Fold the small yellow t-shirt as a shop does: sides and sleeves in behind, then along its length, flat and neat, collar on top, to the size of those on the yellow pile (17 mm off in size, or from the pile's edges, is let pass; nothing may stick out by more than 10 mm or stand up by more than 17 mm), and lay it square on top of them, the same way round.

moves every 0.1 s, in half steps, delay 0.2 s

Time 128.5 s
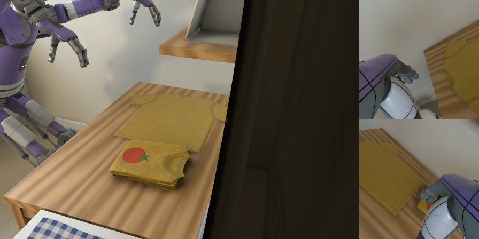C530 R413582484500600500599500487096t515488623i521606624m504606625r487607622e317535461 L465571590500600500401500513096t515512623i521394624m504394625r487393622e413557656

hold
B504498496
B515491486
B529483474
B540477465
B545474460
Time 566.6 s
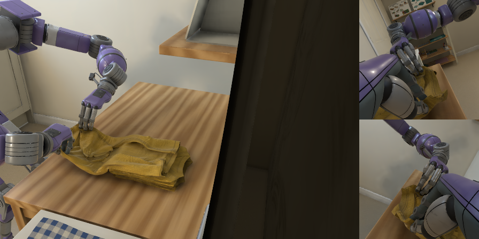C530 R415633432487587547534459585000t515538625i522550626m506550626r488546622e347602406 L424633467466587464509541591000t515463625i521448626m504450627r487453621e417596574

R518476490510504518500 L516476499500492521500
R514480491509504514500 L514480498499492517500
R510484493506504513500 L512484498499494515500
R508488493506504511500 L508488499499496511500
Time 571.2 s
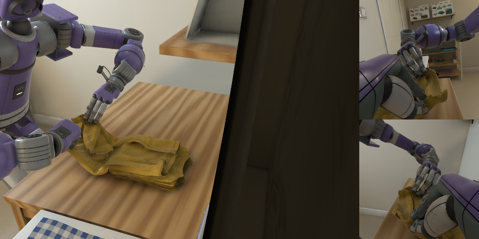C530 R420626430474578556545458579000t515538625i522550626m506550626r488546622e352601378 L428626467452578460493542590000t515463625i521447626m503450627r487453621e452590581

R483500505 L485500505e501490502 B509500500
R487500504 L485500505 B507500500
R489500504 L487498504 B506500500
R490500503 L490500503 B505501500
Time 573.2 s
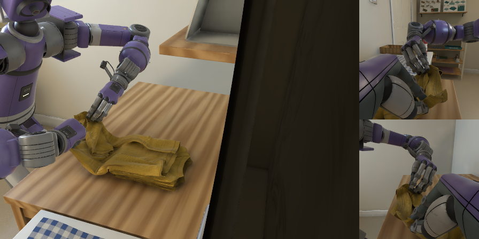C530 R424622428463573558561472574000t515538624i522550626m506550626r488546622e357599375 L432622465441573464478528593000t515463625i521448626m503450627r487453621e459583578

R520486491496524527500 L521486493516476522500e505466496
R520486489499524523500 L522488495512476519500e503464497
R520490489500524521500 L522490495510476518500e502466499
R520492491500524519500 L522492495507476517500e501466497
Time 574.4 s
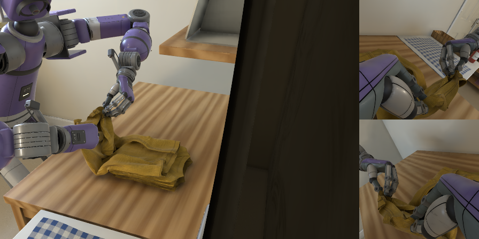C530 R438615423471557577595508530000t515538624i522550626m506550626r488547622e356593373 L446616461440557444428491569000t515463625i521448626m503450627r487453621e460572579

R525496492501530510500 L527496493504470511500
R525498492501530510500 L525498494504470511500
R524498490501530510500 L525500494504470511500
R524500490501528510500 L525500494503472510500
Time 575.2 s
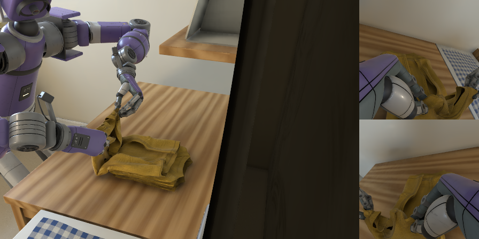C530 R450615420497552585596525488000t515538624i522550626m506550626r488547622e353590372 L459615458460552425408475531000t515463625i521448626m503450627r487453621e461579577

R527502493504528511500 L528504495502472512500
R527506493504530511500 L527506493504472511500
R527504493502528512500 L527504493504472511500
R528504495502526514500 L528504495502472514500
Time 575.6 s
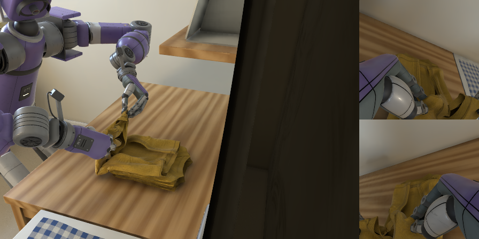C530 R457615418511550586589534469000t514538624i522550626m506550626r488547622e355588372 L466615457472550418407466511000t514463625i521448626m503450627r487453621e463580573

R528504495504526513500 L528504495502474514500
R528504495502526514500 L527504493504476513500
R527504493502526514500 L525504494504476513500
R527504493502524514500 L527504493504476513500
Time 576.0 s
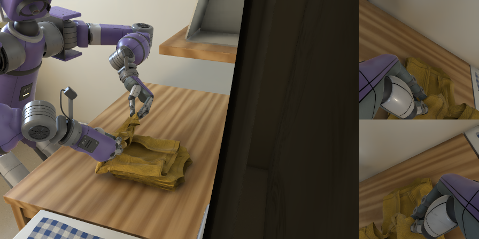C530 R463616417523550584577543453000t514538624i522550626m506550626r488547622e360588372 L472616456484550415410457491000t514463625i521448626m503450627r487453621e465581568

R526506496502522514500 L525506494504478513500e510490474
R526506496503522516500 L525506494504480513500
R526506496503520516500 L528506495504480513500
R528506495502518514500 L527506493505482515500
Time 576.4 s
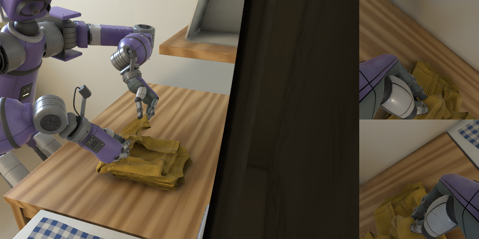C530 R469617416532551580563552442000t514538624i522550626m506550626r488547622e366589373 L478617454494551414418448475000t514463625i521448626m503450627r487453621e467580562

R526508496502518514500e535494505 L525508494503482516500
R526508496503518516500 L526508496503482516500
R526508496503516516500 L524508496505484515500
R524508496503514516500 L525506494505486515500
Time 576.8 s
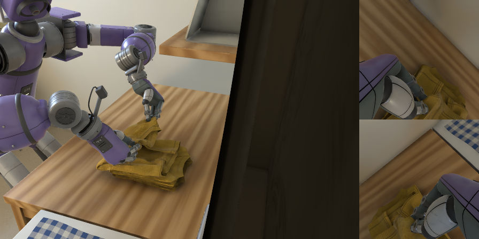C530 R475619415537553576547559435000t514538624i522550626m506551626r488547622e374588374 L484619453500553415429440463000t514463625i521448626m503450627r487453621e468580558

R524508496503514516500 L525508494505486515500
R524508496503514516500 L523508493505488515500
R523508495502512518500 L522508495507488515500
R523506495500512519500 L523506495507488517500
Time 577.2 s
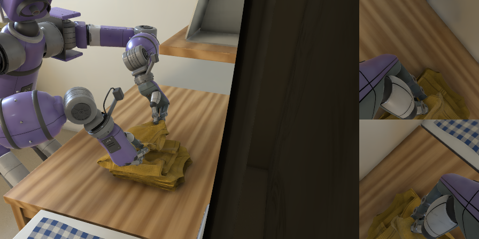C530 R481621414538556573532566432000t514538624i522550626m506551626r488547622e383588377 L490621452502556417441434453000t514463625i521448626m503450627r487453621e469580553

R524508496498512520500 L523506493509488516500e505490469
R524508496498510520500 L523508493509490516500e505486469
R522508495498510520500 L523508493509490516500e504492467
R518506496499508515500 L518508496509492514500
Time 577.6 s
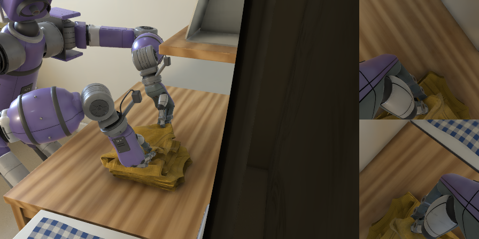C530 R486623413536562570517569430000t514538624i522550626m506551626r488547622e392586381 L495622451502561421454431445000t514463625i521448626m503450627r487453621e470578547

R512504498499504511500 L511502496507496508500
L506500498504498505500
R502500499 L502500499
hold
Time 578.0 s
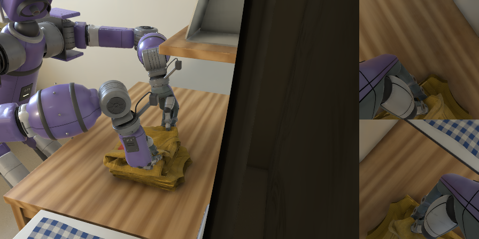C530 R489624412533566568506570429000t514538624i522550626m506551626r488547622e398585384 L498624450500566425463430439000t514463625i521448626m503450627r487453621e471578542

hold
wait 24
R502502499501500502500 L502502499501500502500
R506504498502502506500 L506504498501500504500
R511504496503502510500 L510506499501498508500
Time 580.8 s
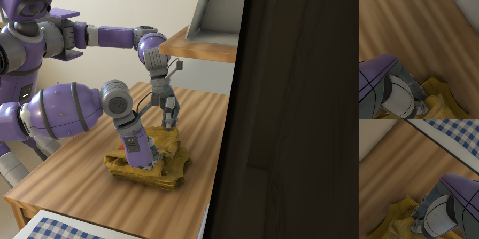C530 R489624412533566568506570429000t514538624i522550626m506551626r488547622e398585385 L498624450500566425464430439000t514463625i521448626m503450627r487453621e471578542

R514506498504502511500 L515506500502496512500
R514508498502502514500 L516508499503498516500
R513510496504502513500 L514510498503498516500
R513510496504502513500 L512510498502498512500
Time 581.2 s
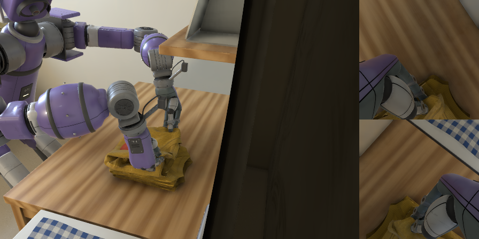C530 R492625411529566569500572431000t514538624i522550626m506551626r488547622e404584388 L501625450496567425470428437000t514463625i521448626m503450627r487453621e471579540

R510510497504502511500 L510510499499500511500
R508508498505500509500 L508510499499500511500
R506510498504500507500 L504510501501500508500
R504510499504500507500 L504510499500500506500
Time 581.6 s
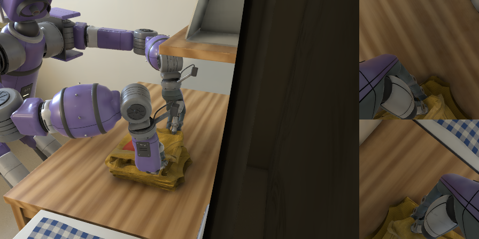C530 R494627410523567571493574433000t514538624i522550626m506551626r488547622e409584393 L503627450490566426477426437000t514463625i521448626m503450627r487453621e471580537

R501512497504500507500 L504512501498498507500
R504512499502500506500 L504512501499498509500
R504512499502502506500 L504512501500500506500
R504510499504500505500 L502510499499500504500
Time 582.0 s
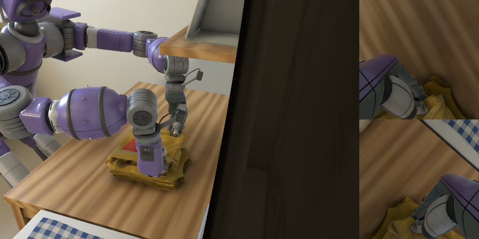C530 R494630410520565573489576436000t514538624i522550626m506551626r488547622e413584396 L504630450486565425482424437000t514463625i521448626m503450627r487453621e471582535

R502510499503500503500 L502508499499500504500
R502506499501500504500 L502506499499500504500
R500504500
R500502500 L500502500
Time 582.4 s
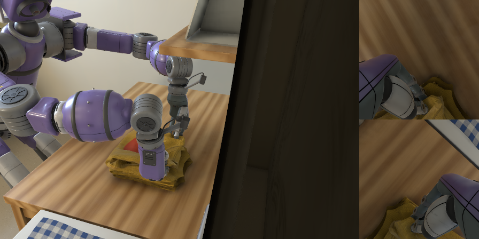C530 R495632410518564574486577437000t514538624i522550626m506551626r488547622e415584399 L504632450484564425485423438000t514463625i521448626m503450627r487453621e470583534

hold
hold
hold
R502498499502500499500 L503500501
R503498497 L504498501
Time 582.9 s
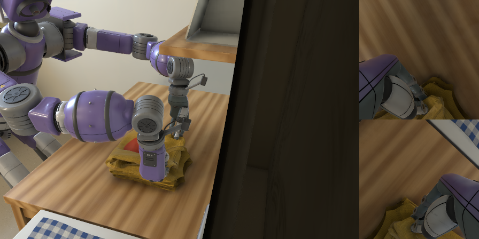C530 R495632410517565574486576437000t514538624i522550626m506551626r488547622e415584399 L504632450483564425485423438000t514463625i521448626m503450627r487453621e470583534

R505498496502500499500 L506496500498500501500
R505496496504500499500 L506496500496500501500
R508496498 L507498502496500501500
R507498496504500499500 L507500502496500501500
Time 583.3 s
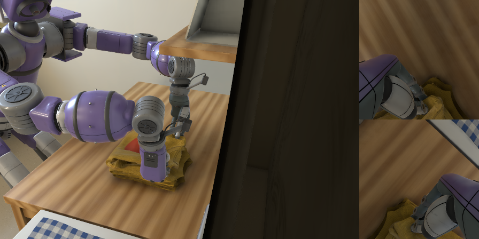C530 R496632409517563576486578439000t514538624i522550626m506551626r488547622e416584400 L505631450483563424486422439000t514463625i521448626m503450627r487453621e470583534

R507500496504500499500 L508500499496500501500
R505502496504502499500 L506502500496500499500
R505502496503500497500 L504502501495500497500
R503504497503500495500 L504502501495500497500
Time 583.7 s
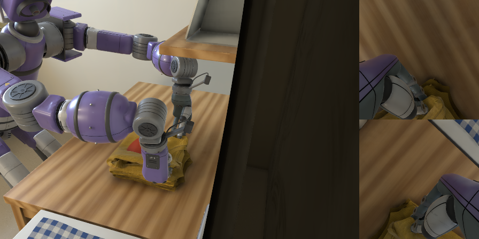C530 R498631409518561577487580441000t514538624i522550626m506551626r488547622e418583402 L507631450483561422486420441000t514463625i521448626m503450627r487453621e470584535

R504504499501500496500 L504502501497500497500
L504502501
R502500499501500497500
R500500500
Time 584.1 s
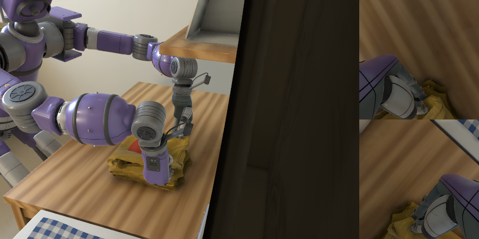C530 R498632408520559578489580442000t514538624i522550626m506551626r488547622e417584402 L508632450484559421484419443000t514463625i521448626m503450627r487453621e470584536

hold
hold
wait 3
R498502501
hold
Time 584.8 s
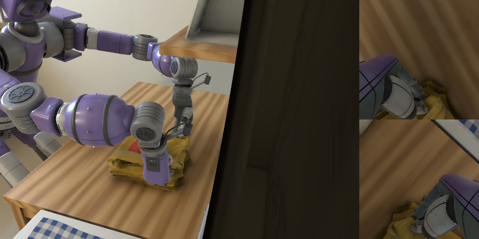C530 R498632408520559578490581442000t514538624i522550626m506551626r488547622e417584401 L508632450484559421484419443000t514463625i521448626m503450627r487453621e470584536

hold
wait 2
R501500497 L499500498
R501500496 L497500497498498501500
R501498496500498500500
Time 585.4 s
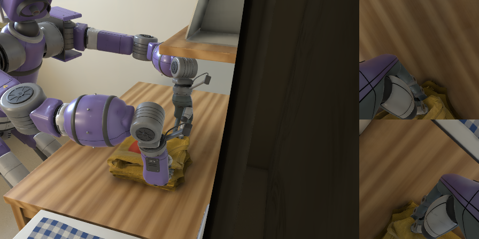C530 R498632408520559578490581442000t514538624i522550626m506551626r488547622e417584401 L508632450484559421484419443000t514463625i521448626m503450627r487453621e470584536

R500498494 L499500498500498500500
R500498494500498500500 L499500496
R500500494500496500500 L496500495500498500500
R503500495 L497500497500496500500
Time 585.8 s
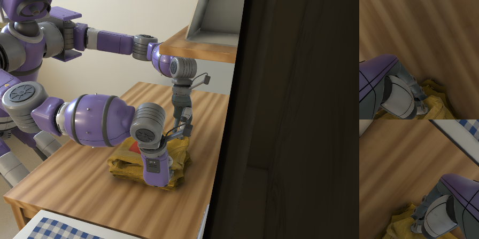C530 R498632407519559579491581442000t514538624i522550626m506551626r488547622e417584402 L507632449485559420485419443000t514463625i521448626m503450627r487453621e470585536

hold
R501500497
L499500498
hold
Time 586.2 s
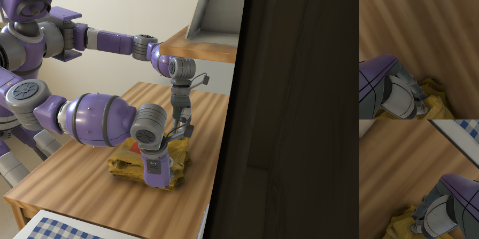C530 R498632406518559579491581442000t514538624i522550626m506551626r488547622e419583404 L507632449486559420486419443000t514463625i521448626m503450627r487453621e470585536

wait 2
Rt506537481i496476488r500501500 Lt506462480
Rt504526488i497485493m499493495r499505500 Lt504472487i499515493m501508494r500496501
R500498500t502507497i499501498m498504498r500506499 L500498500t502491496i500500498m500495498r500489501
Rt501495500i499511500m498511500r500511500 Lt501504500i500489501m500488500r500486500
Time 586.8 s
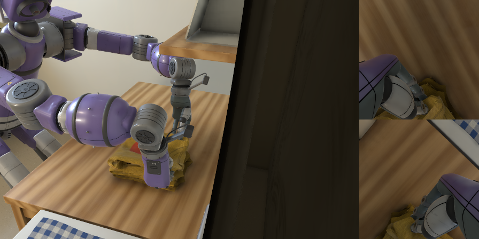C530 R498632406518559579491581442000t514538624i523550625m506551626r488548622e419583404 L507632448486559420486419443000t514463625i521448626m503449627r487452622e470585536

Rt500492500i496512499m499510499r501508500 Lt501506500i500489500m501489499r500488500
Rt501490501i497511500m499509500r500509500 Lt500508501i500492499m501492499r500494499
Rt500494500i499505500m500503499r500506500 Lt500504501i500498499m501498499
Rt500499500i500501500 Lt500501500
